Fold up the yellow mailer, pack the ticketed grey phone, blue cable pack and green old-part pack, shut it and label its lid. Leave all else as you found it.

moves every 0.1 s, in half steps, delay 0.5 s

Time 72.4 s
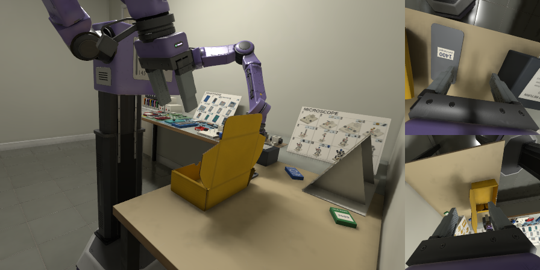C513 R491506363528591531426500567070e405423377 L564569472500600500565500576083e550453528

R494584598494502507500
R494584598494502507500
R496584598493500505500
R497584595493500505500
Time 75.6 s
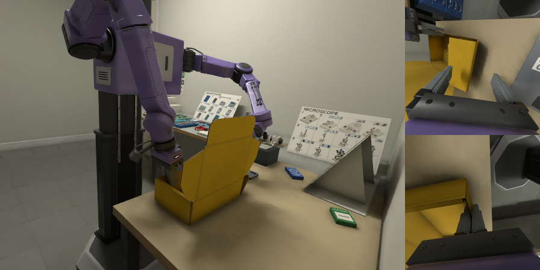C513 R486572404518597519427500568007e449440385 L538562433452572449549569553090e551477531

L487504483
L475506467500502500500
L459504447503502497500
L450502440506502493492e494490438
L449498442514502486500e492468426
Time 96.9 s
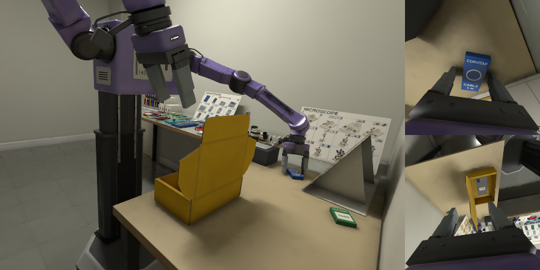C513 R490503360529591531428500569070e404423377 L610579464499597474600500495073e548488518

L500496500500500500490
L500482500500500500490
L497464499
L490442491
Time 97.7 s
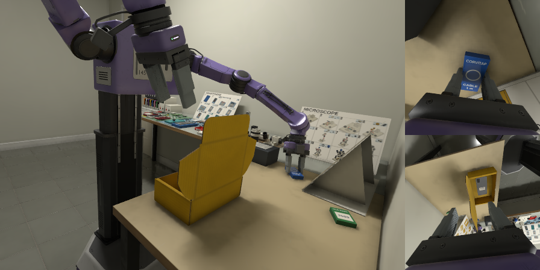C513 R490503360529591531428500569070e404423377 L610578463499597474600500495043e548487519

hold
hold
hold
hold
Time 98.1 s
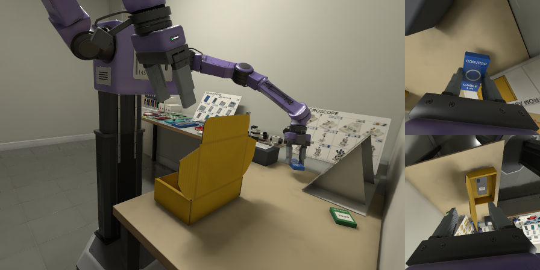C513 R490503360529591531428500569070e404423377 L607567461499597474600499495043e551478524

hold
hold
L499498498
hold
L499498498
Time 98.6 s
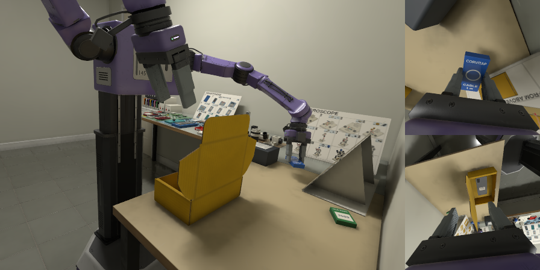C513 R490503360529591531428500569070e404423377 L607565460499597474600500495043e551476526

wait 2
L484496504500492500500
L467492508500484500500
L437484515500472500500
L416478520500462500500
L400474524501456502500
L394476524501454502500e492434558
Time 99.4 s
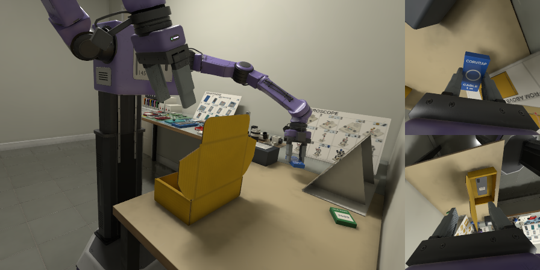C513 R490503360529591531428500569070e404423377 L607564460499597474600500495043e551476526

L394476524501454502500
L394478520501456502500
L391478504501456502500
L386482485501460502500e492448479
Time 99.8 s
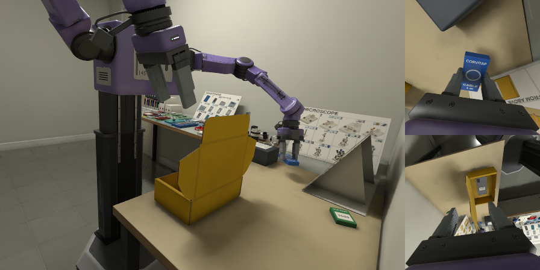C513 R490503360529591531428500569070e404423377 L598562461503597474600499509043e552468534

L389486454501468502500e496458444
L395492430500478500500e497470418
L405496411500484500500e495476400
L408500406500488500500e490486391
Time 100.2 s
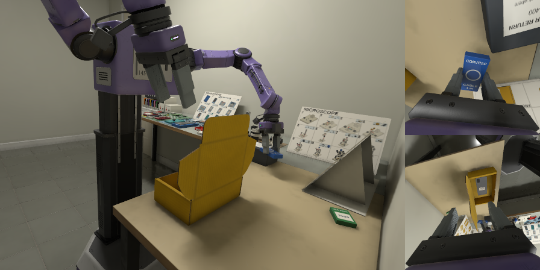C513 R490503360529591531428500569070e404423377 L580558465510596476593499536043e550457543

L411498403500490500500e484494389
L411500403500490500500
L412498400498490501500
L413500402498490501500e462504392
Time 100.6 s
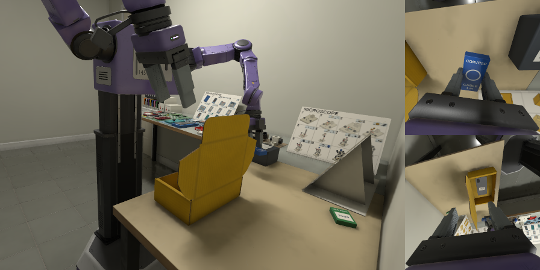C513 R490503360529591531428500569070e404423377 L561555459514597478584500554043e549448535

L410498401498492501500e458510398
L411498403500492500500e453516402
L411498403500492500500e448520404
L411500403498490501500e441520409
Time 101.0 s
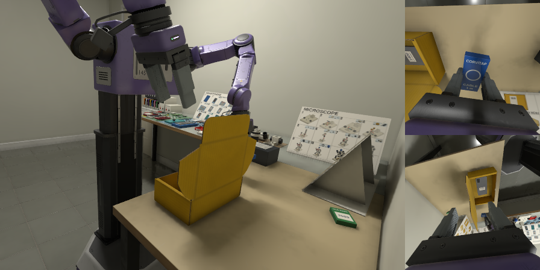C513 R490503360529591531428500569070e404423377 L545555443516597480580499560043e547447516

L411500403498490501500e436524413
L411500403498490501500e431530417
L413502404500492500500e426538421
L417510407498492501500e424546428
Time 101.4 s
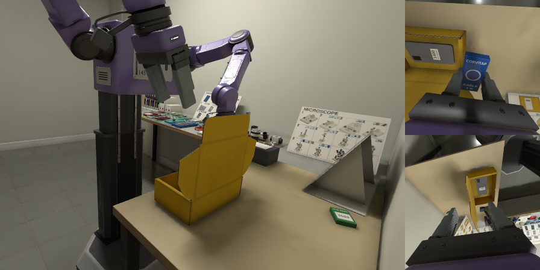C513 R490503360529591531428500569070e404423377 L530555425517597481576499565043e540448497

L433534422498494501500e435566441
L453562441e455590459
L477584466497498499500e475604479
L494588483e487598494
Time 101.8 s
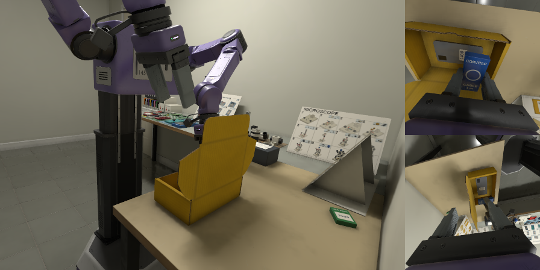C513 R490503360529591531428500569070e404423377 L515556408518597482572500569043e529452481

L502576495
L504554499
L503530501
L501514502
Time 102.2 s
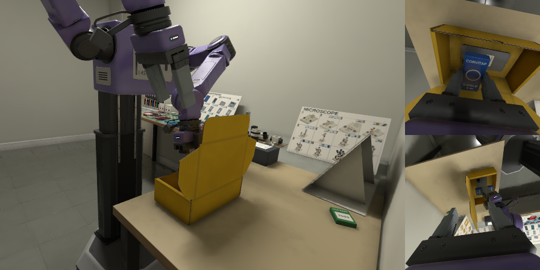C513 R490503359529591531428500569070e404423377 L502561394518597483569500572043e517463470

hold
hold
hold
hold
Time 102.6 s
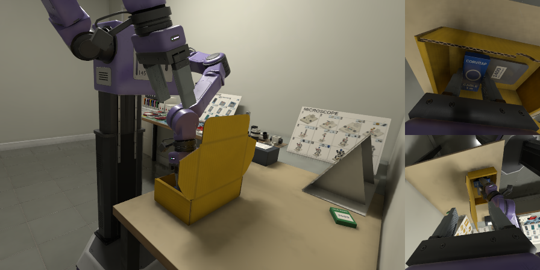C513 R491503360529591531428500569070e404423377 L501574391519597482569500573043e514477469

hold
hold
L501500502
hold
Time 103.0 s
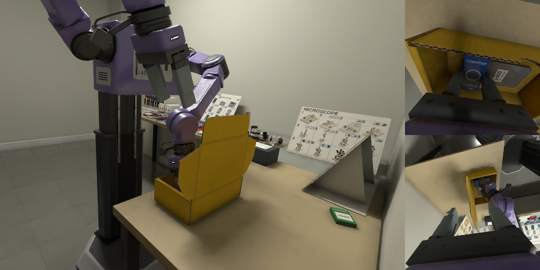C513 R490503360529591531428500569070e404423377 L501576391519596482569500572043e514478469

hold
hold
L500498500500500500516
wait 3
L501496502
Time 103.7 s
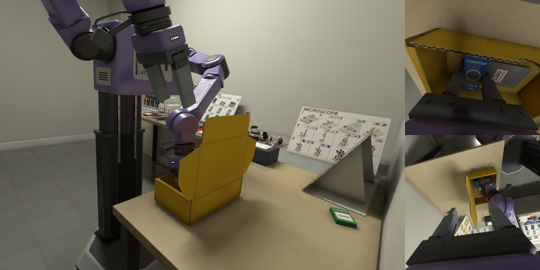C513 R490503360529591531428500569070e404423377 L501576392519597482569500572043e514478469

L499478503
L500452506
L502416510e527438509
Re503496501 L507394519500498500500e537422520
L523404540500494500500e552422536
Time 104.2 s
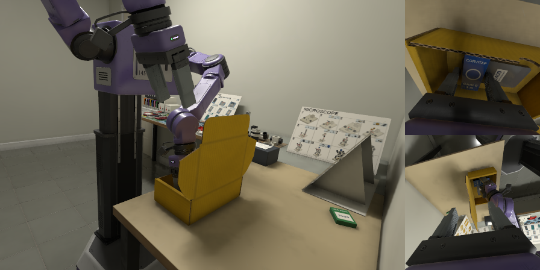C513 R490503360529591531428500569070e404423377 L501576392519597482569500572059e514478469

L545432564502492499500
L567466590503488501500
L581484602503486501500e569450572
L588496610503484501500e571460583
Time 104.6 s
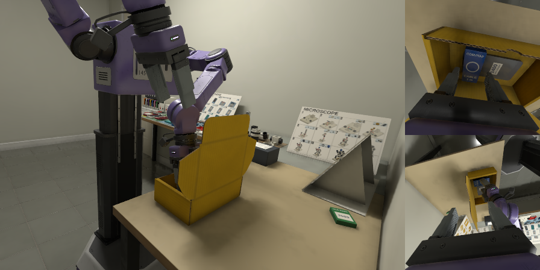C513 R490503359529591531428500569070e404423377 L501566393519596482569500572059e517472470

L588498612502484499500e567466588
L588500612502484499500e559466591
L586500611500484500500e554474595
L590500610502484499500e546474596
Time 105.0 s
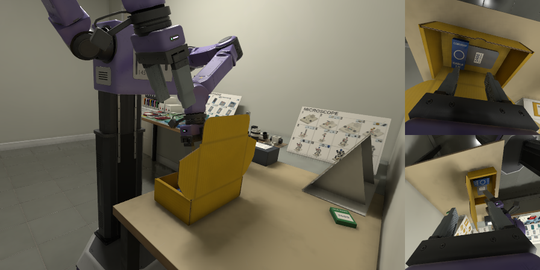C513 R490503360529591531428500569070e404423377 L509555404520596483565500576059e526459477

L595498601503484501529e544484601
L609498581503482501500
L621498556500480500500
L628500519500478500500
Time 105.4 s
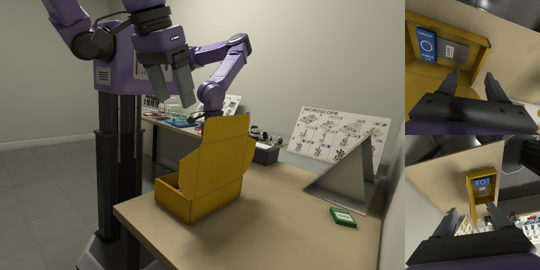C513 R490503360529591531428500569070e404423378 L524554423522596484558500581059e538452492

L631496486502478499500e509522512
L627496462502480499500e503532486
L617496453502482499500e500540472
L592496460500486500500
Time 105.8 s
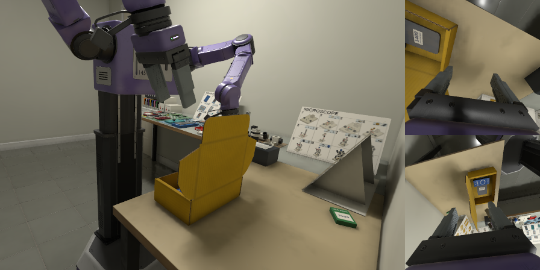C513 R490503360529591531428500569070e404423378 L541554439522597487550500587088e545449509

L564496470499490498500
L532498484
L514498493499498498500
hold
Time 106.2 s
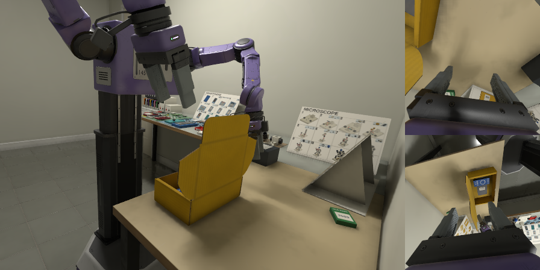C513 R490503360529591531428500569070e404423378 L563553437524597490538500592088e547452513

L500500500
hold
hold
L501500502 B500500499
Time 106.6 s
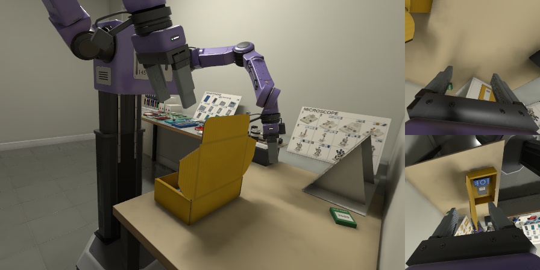C513 R490503360529591531428500569070e404423378 L574553433524597492533500594088e547457508

R501500502 L500500504 B501500497
R501500504 L500500506 B501500494
R505500507500498500500 L499500509500498500500 B502500492
R505500509 L500500513 B502500491
R508500510500496500500 L501498519500496500500 B503500489
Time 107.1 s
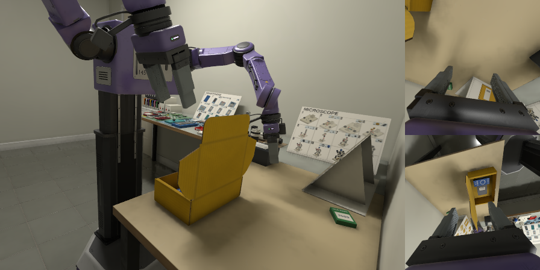C513 R490503360529591531428500569070e404423377 L574553432525597492533500594088e547457508

R511500513 L503498525 B504500487
R514498516500496500500 L504498528500496500500 B504500485
R520498518500494500500 L504502533500494500500 B504500484
R520500520500494500500 L506502538500494500500e509496531 B505500482
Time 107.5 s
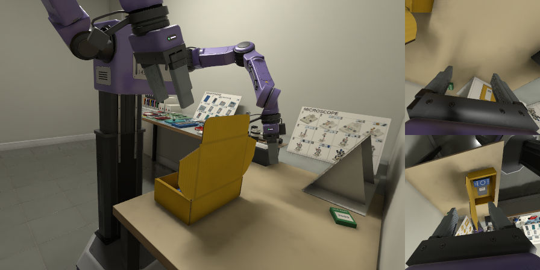C513 R489503359530591530429500570070e403423378 L574553431525597491534500594088e547457507

R523500521500492500500 L505500543500492500500 B506500480
R526500524500492500500 L509500548500492500500 B506500479
R531500525500492500500 L511500552500492500500 B506500478
R532500529500492500500 L510500556500492500500 B506500477
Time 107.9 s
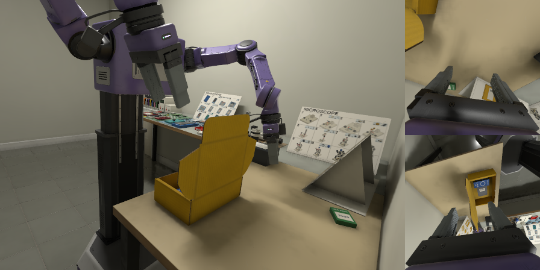C513 R488503358530591530430500571070e402422378 L573553429524597491535500594088e550455505

R535500532500490500500 L509498559500490500500 B506500476
R535500532499490498500 L510500562501488502500e510490550 B506500475
R538498533499490498500 L513500563501488502500e511494553 B507500474
R540500532500490500500 L514502567503490501500e511498553 B507500474
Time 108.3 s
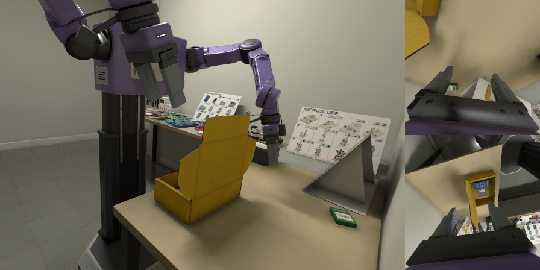C513 R486503357530591530430500572070e401422378 L572553427525596490536500593088e553454502

R542498533500488500500 L514500567502490499500 B507500474
R545500535500488500500 L513500570502488499500 B507500474
R543500535500488500500 L513498570500488500500 B507500473
R543500535500488500500 L514500572500488500500 B507500474
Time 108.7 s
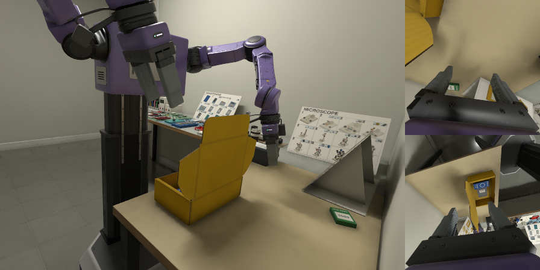C513 R485503357530591529431500572070e400422379 L572553426524596490537500593088e558451500

R543500535500488500500 L515500569500488500500e509502565 B507500474
R545498535499488498500 L515500569500488500500 B507500475
R544500533499490498500 L517500568500488500500 B507500475
R544500533500490500500 L517500568502488499500 B506500477
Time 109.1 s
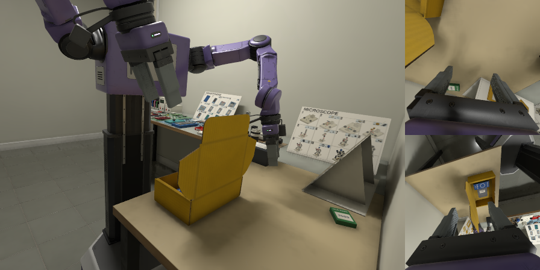C513 R484503357530591529431500573070e400422379 L572553426524597490538500593088e562450499

R542500532500490500500 L515500565502488499500 B506500478
R542498532500488500500 L513500563502488499500 B506500479
R539500530502488499500 L512502562500490500500e502518570 B506500480
R538500527502490499500 L513502557500490500500e502522568 B505500481
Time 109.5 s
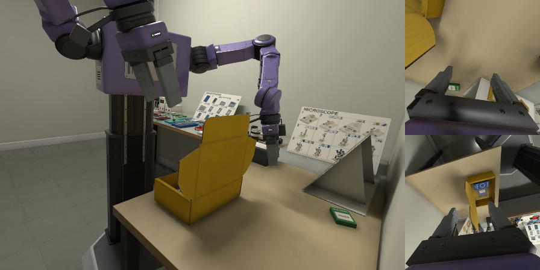C513 R484503357530591529431500573070e400422380 L571553425524597490538500593088e566450498

R535500525500492500500 L513500553500490500500e500528564 B504500483
R532500524499492498500 L512498549500490500500 B504500485
R530498523499492498500 L511500547502492499500 B504500487
R528500519500492500500 L512500543502492499500 B503500488
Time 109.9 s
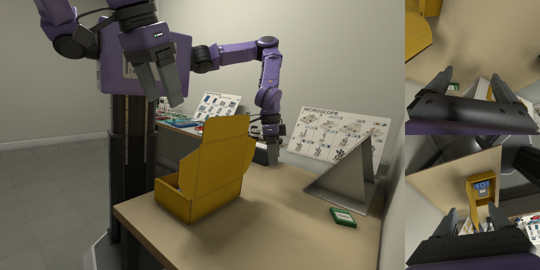C513 R485503357530591529431500573070e401423380 L572553426524596490537500593088e569451499

R525500516500494500500 L509502535 B502500490
R523500515500494500500 L507500530500494500500 B502500493
R519498512 L506500528500496500500 B502500495
R516498509500496500500 L506500523500496500500
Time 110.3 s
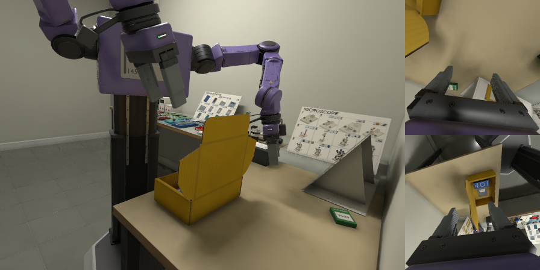C513 R486503358530591529431500572070e402423381 L573553428524597490536500593088e571455503

R513500506 L504500518500496500500 B500500498
R508500505500496500500 L504500511
R506500504 L503500508
R505500502 L502500506500498500500
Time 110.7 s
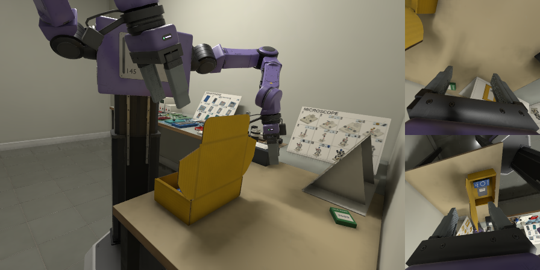C513 R488503359530591530430500571070e403424381 L573553429524597491535500594088e572460508

hold
hold
L499500503
hold
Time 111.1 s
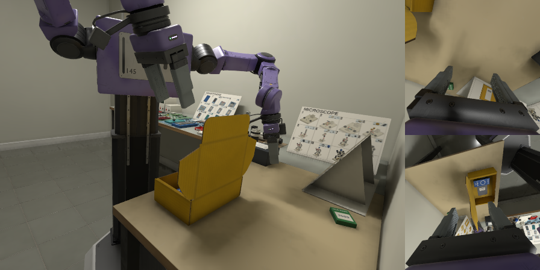C513 R490503359529591530429500570070e405425381 L574553432524597491534500594088e571465513

R500500500
hold
R500500500
hold
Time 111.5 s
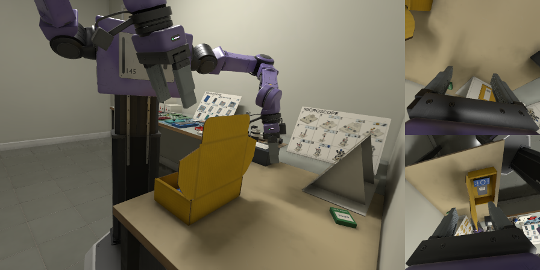C513 R491503360529591531428500569070e405425381 L574553432525597491533500594088e571467514

L503500497
L513502484
L528504466
L549506441
L564508419
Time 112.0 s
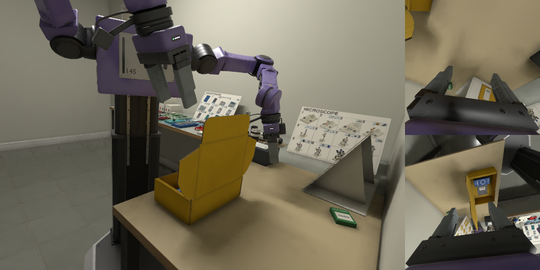C513 R491503360529591531428500569070e405425381 L574553433525597491533500594088e570468515

L572510405
L574510400e497482382
L575512402e493502394
L578518405e490522399
